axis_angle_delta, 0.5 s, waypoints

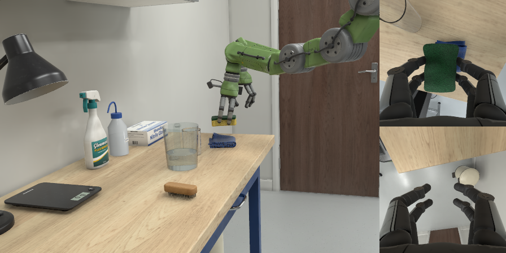R 604 -401 125, 0 0 -100, 99 -17 0, 45, tips 18 -31 146, 18 30 146, -18 30 147, -18 -30 146. L 606 -118 112, 19 7 -98, 26 -96 -1, 52, tips 18 31 146, 18 -37 147, -18 -38 146, -18 26 147. Camera 150 1498 423, 34 -92 -20, -94 -34 -5

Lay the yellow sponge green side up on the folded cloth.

right position: 0.0 0.1 0.1; rotation: 0.72 0.19 0.66 0.4; gripper: 4.6; thumb: 0.0 -0.1 0.0; index: 0.0 0.0 0.0; middle: 0.0 0.1 0.0
left position: 1.5 -2.0 -6.3; rotation: -0.57 -0.67 -0.47 0.9; gripper: 3.8; thumb: 0.0 -0.2 0.0; index: 0.0 0.4 0.0; middle: 0.0 0.5 -0.1; ring: 0.0 -0.6 -0.1
